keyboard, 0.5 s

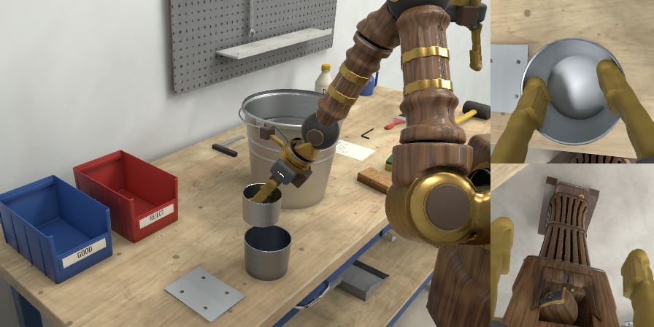R 421 268 1004, 1 100 0, 100 -1 7, 100. L 49 544 932, -49 84 24, 44 0 90, 46. Camera 714, 1 45 89, 100 -2 0

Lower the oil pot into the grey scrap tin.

L> d9 f12 s13 z18
